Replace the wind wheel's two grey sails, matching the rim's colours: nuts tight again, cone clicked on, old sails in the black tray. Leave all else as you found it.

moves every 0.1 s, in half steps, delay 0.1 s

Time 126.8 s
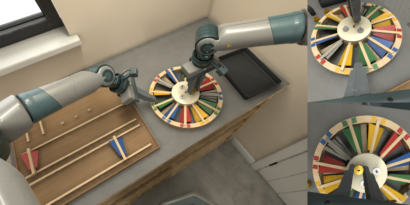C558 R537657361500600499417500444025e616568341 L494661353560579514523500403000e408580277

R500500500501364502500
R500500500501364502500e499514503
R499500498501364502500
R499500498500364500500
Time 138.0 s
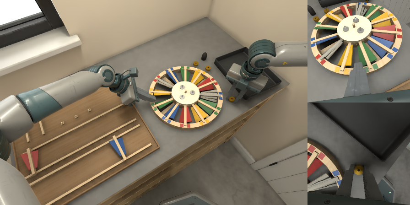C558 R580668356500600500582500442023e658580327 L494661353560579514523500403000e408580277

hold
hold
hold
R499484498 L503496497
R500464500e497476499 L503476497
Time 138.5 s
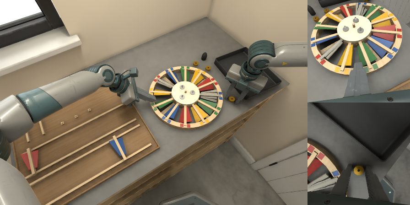C558 R580668356500600500582500442036e658580327 L494661353560579514523500403000e408580277

R500442500e499470498 L506450498503504503500
R501426502e500462496 L511428500508510508500
R505422517e500466496 L527430502515526520500
R512428543 L549450507525548533500
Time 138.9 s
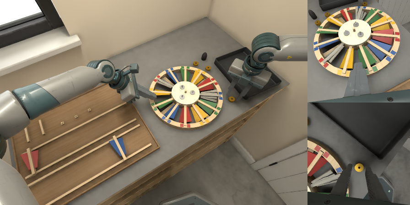C558 R580660356500600500582500442036e658576326 L495655354559579514521502402000e409575277

R520440572 L566470513531566541500
R526460591 L573488517532576545500
R525476589500500500540 L573498517529582546540e619464575
R520486572502500499540 L572502515524584546540e629468573
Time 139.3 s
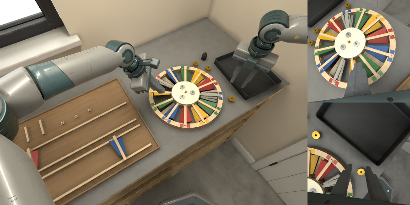C558 R583650367499600500582500442036e657572326 L505648356544589510484519403000e422566286

R514492546502500499540 L571502513520586546540e636476568
R507496521502500499540 L571502513515586544540e642486561
R501498506502500499535 L568500512511584541540
L562500512505578537540
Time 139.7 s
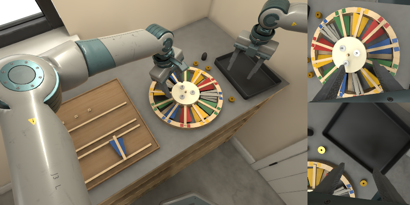C558 R586648378499600499582500442076e655571327 L518649359521598504432518428080e444561298

L552498510502564530529
L537498506499548522500
L523498503499532513500
R498496496
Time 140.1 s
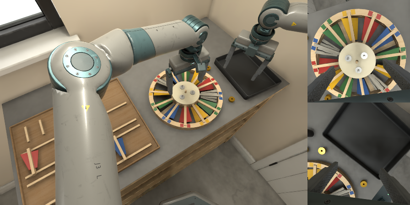C558 R586648378500600500582500442111e654571328 L529649362501600500406501465128e467562305

hold
hold
hold
hold
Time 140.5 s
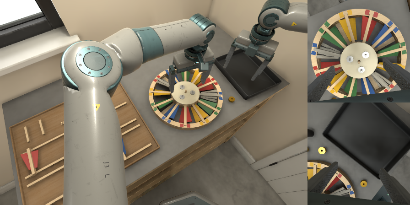C558 R586648378500600500582500442111e655571327 L529649362500600500405500470128e468562305

hold
hold
R497498497 L497498497
hold
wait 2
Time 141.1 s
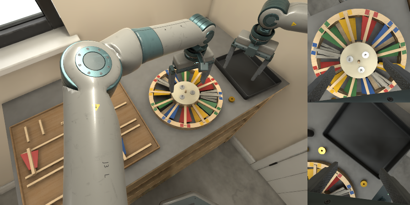C558 R586648378500600500582500442111e654571328 L529649362500600500405500470128e468562305

L498518496
L498538496
L498554496e508534509
L498554496e510530509
L498546496e509526507
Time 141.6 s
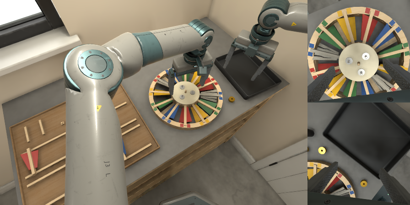C558 R586648378500600500582500442111e654571328 L529656362500600500405500470128e468566306

L498534496e505528507
L498520496
hold
hold
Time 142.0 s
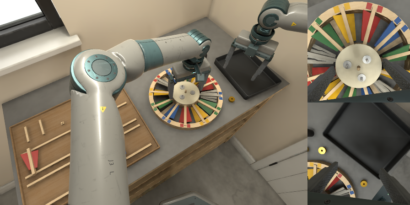C558 R586648378500600500582500442111e654571328 L529662361500600500405500470128e468569307

hold
L499498498500500500460
L499498498500500500460
L499498498500500500460
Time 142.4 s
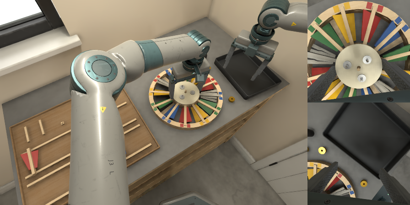C558 R586648378500600500582500442111e654571328 L529662362500600500405500469121e468569307

L498498496500500500490
L498496496500500500490
L498488496500500500490
L499480498
L499474498
L498472496
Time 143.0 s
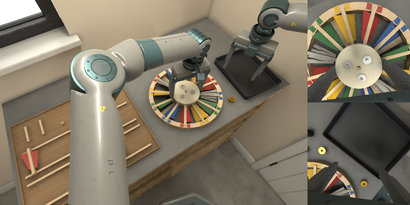C558 R586648378500600500582500442111e654571328 L529660362500600500405500470120e468568307

L498466496
L498460496
L499456498
L499458498
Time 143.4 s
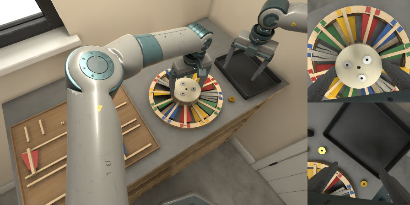C558 R586648378500600500582500442111e654571328 L529653361500600500405500470120e468564306

L499470498
Le506492498
hold
hold
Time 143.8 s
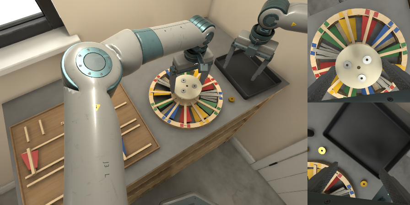C558 R586648378500600500582500442111e654572328 L529650362500600500405500469120e468562305

hold
R498496496 L476498489
R493494494 L450498480
R470496496 L420496471500498500500
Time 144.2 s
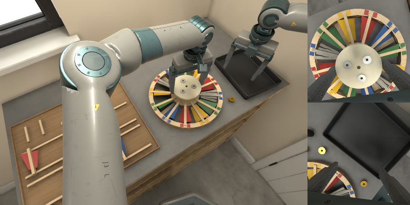C558 R586648378500600500582500442111e654571328 L526650360500600500405500470120e464561304

R439498494 L402496466500496500500e415486476
R400502495 L393496464e409488470
R372504496 L393498464500496500500e409488465
R354504495 L395496463e412490462
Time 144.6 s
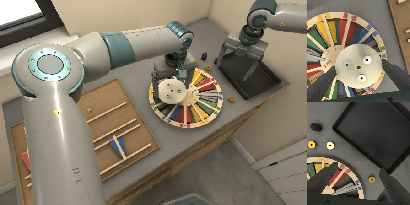C558 R574648377500600500582500442111e648571331 L511650355500600500405500468120e452559301

R348504496 L395496463500496500500e415490458
R347504494 L394498461
R345504495 L396500460498496501500
R345504495 L395502463
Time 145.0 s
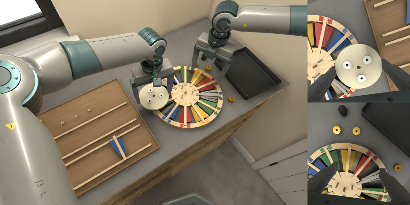C558 R544649377500600500582500442111e621571340 L490650348500600501406500466120e432556290

R348506496e351508519 L395504463498496501500e422508451
R356506495 L395508463e425506447
R369504495 L396510462500496500500e429506446
R398502496 L399512463e433510446
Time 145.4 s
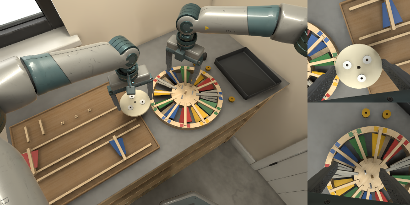C558 R521651376500600499582499442111e601571343 L474651343500600500407500464120e421557283

R427500497 L404512465500496500500
R460500498 L423508472
L445506478
L470502487
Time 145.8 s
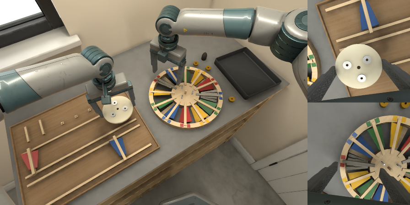C558 R508651376500600500582500442111e586573342 L456654337501600500407501462120e408559271

hold
hold
hold
hold
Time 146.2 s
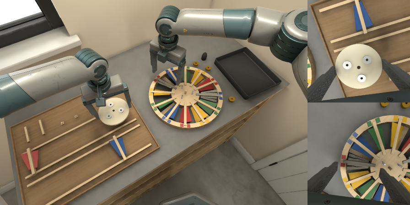C558 R508651376500600500582500442111e586573342 L455654336500600500407500462120e407559270

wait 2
R504498498 L504496500
R506498499
hold
R504498498 L504498498
hold
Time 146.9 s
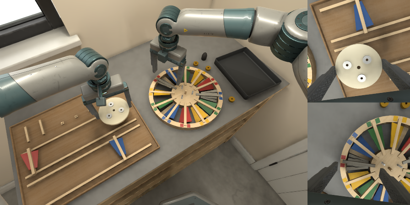C558 R509651376500600500582500442111e587573342 L455654336500600500407500462120e407559271

hold
R501514497 L503516497
R502532499 L503534497
R502540499 L502546495
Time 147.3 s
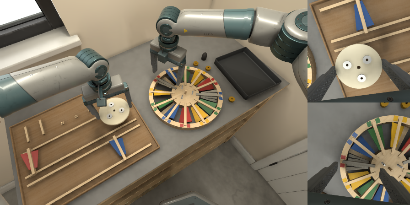C558 R508652376500600500582500442111e587573342 L455655336500600500407500462120e407560271

R502536499 L503542497
R501528497 L503534497e505516511
R503526497 L503528497
R502526499500500500500 L501516497
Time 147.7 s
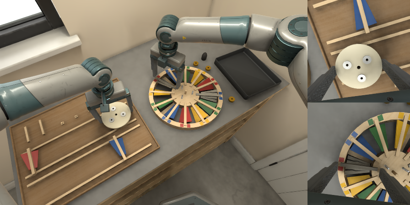C558 R508659376500600500582500442111e586577342 L455663336500600500407500462120e407564272

R502524499
R502516499
hold
hold
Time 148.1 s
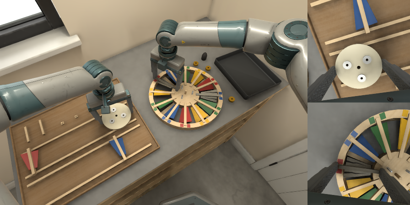C558 R508663376500600500582500442111e586580343 L455665336500600500407500462120e407564273

R503500497
hold
R503500497500500500489 L502498499501500502510
hold
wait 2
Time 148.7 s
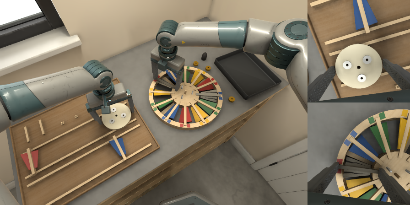C558 R508663376500600500582500442106e586580343 L455665336500600500407500462128e408564273

R502494499500500500493 L502486499
R502484499500500500504 L504464498
R502470499 L495444493500504500500
R501456497 L479432483500512500500
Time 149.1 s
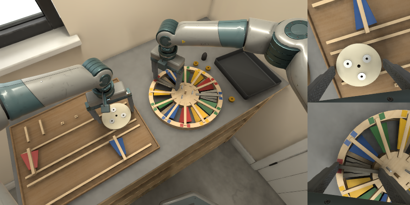C558 R508661376500600500582500442106e586579343 L455660336500600500407500463128e407562272

R508446499 L450442465500526500500
R518440501501504497500 L416462447500546500500e443494424
R547446508502510495500 L387482431500560500500e431510406
R585462516505516491500 L373494424498568501500e429518396
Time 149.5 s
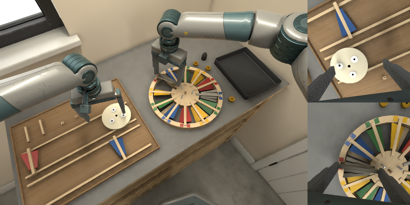C558 R511652377501600501580499441106e588573342 L442653328500600501401500486128e398560259

R621480524506522489500 L372498420498570501490e430528389
R645494529507526486500 L372498420498572501500e438530387
R652500530507528486500 L374498419499572503500e446530386
R652502530509528485500 L372498420499572503500e454532389
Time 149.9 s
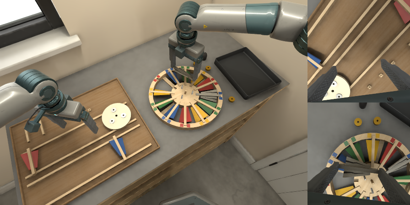C558 R531650381508600504572497431106e600570342 L422652316501600501403500523118e389563243

R652500530511526484500 L372498420499572503500e462532392
R652500530511526484500 L370498421500572500500e469532393
R654502529511528484500 L375498423500570500500
R652500530512528486500e577494482 L383498426499566503500
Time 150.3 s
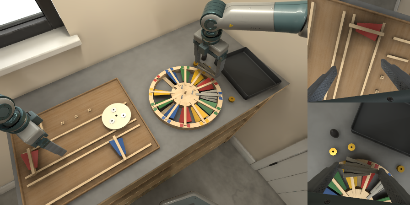C558 R561650388519598508558496418106e621568340 L396653300501600501425500567118e380571217

R646500531512526486500e572494480 L401496438499556503500
R638500527512524488500e566496480 L425498452499542503500
R617500524510520489500 L452498470499528503500
R590500518509516492500 L478498485
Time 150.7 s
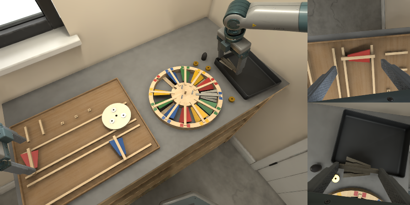C558 R582650392526596511546498411106e631567337 L382653292501600500446500584118e379574207

R557500510
R530500504503504497500
R511498500 L502498499500500500500
hold
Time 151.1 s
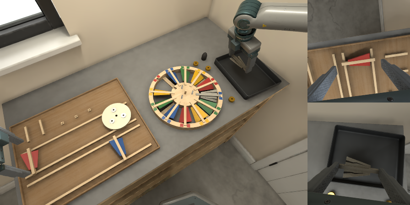C558 R592651395530595513541500409106e638567335 L381653291500600500449500586118e378575206

hold
hold
R500518500 L503512497500500500497
R500536500 L503528497
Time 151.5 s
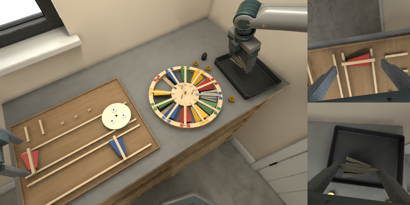C558 R592651395530594513541500409106e638567335 L380653291500600500450500586116e378575206

R500548500 L503542497
R500546500 L503544497
R500542500 L504538498
R501540497 L503530497
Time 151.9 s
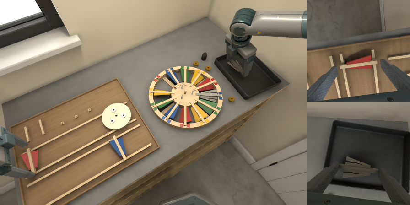C558 R592660395530594513541499409106e636571336 L381661290500600500450500586115e378577206

R501538497 L502516499
R502534499
R502522499 L502500499
R504510498501500502500
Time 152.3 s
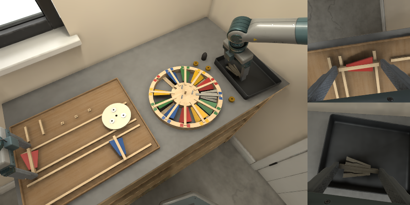C558 R592665395530594513541499409106e636574337 L381663290500600500450500586115e378578207

hold
hold
hold
R502498499500500500510 L502496499500500500460
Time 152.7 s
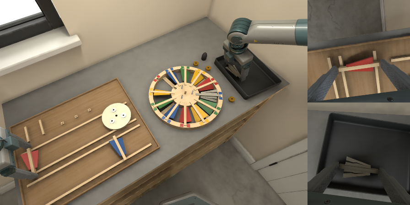C558 R592666395530595513541500409106e636575337 L381664290500600500450500586115e378578207

R502498499500500500505 L502496499500500500460
L502496499500500500460
L502496499501500502490
R501494497 L502494499501500502490
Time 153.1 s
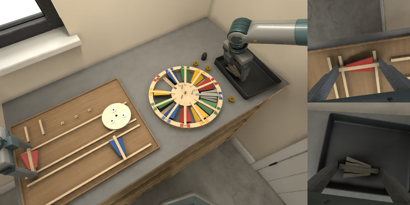C558 R592666395530595513541500409111e636575337 L381663290500600500450500586106e378578207

R501476497 L504476498500500500490
R501452497e498472496 L504454500
R500432496498496501500 L516436506500498500500
R494422492496488502500 L531434517500496500500
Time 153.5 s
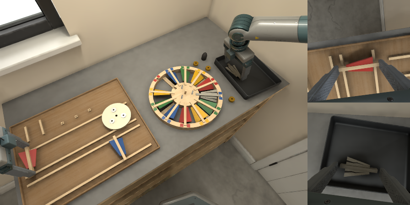C558 R591660395529595513541500409111e637571336 L381657291500600500449500586106e378577206

R479426476485462506500 L562446537500494500500
R462436462474434511500 L590464557500492500500
R447458449469410518500 L614482573500490500500
R440480441467400521500 L626492581500490500500e524464612
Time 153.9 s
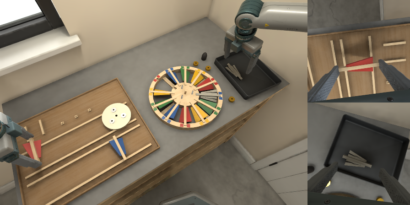C558 R587649390522597511563494423111e639567334 L392650298500600500446500584106e379573212

R440494443473400523500 L632496583500488500500e532462619
R444498446477408523500 L632496583500488500500e540464622
R457498455485426520500 L631498581502488499500e544476623
R469498468491446515500 L629498582502488499500e554478625
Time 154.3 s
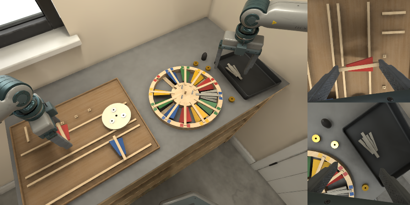C558 R576648381505600503596496473111e643568333 L414650313499600500440500580106e384567232

R484496483495470509500 L629498582501488497500e560482624
L630498583501488497500e569486625
L630498583502488499500e576488622
R501500497 L630498583502488499500e583492617
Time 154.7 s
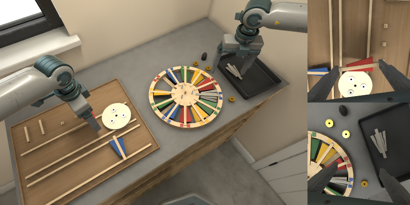C558 R573648378500600500600500491111e645569332 L440650330500600499433500575106e397562259

L630496583502488499500e590496613
L629498582502488499500e597500608
L628498580502488499500e603502603
L629498582502488499500e610506598
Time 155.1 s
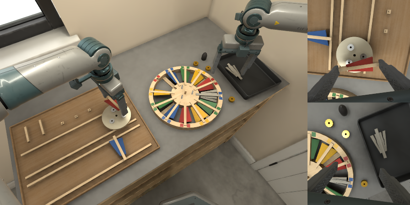C558 R574648378500600500600500491111e645569332 L459650343500600500429500570106e409561274

L629498582502488499500e617510593
L629498582502488499500e623516588
L628498580502488499500e630522583
L626498581502490499500e632528574
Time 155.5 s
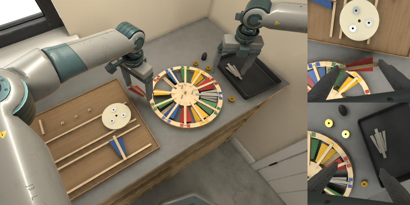C558 R574648378500600500600500491111e645569332 L482650358500600499424500564106e429562291

L618498577502490499500e634528564
L607500567503490501500
L584496553503492501500
L562496537502494499500
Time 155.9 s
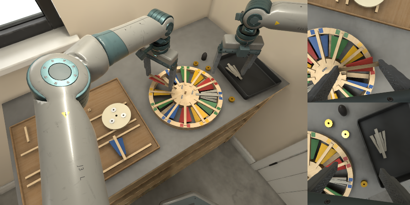C558 R574648378500600500600500491111e645570332 L503650372500600499420500559106e452566302

L533498521
L512498508
hold
hold
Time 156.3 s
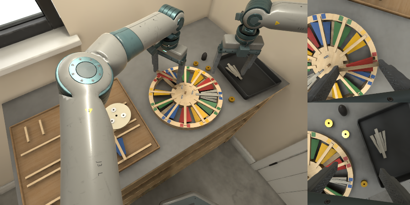C558 R574648378500600500600500491111e645569332 L509650376500600500418500558106e462569306

hold
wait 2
R497498497 L496498495
hold
R496496495
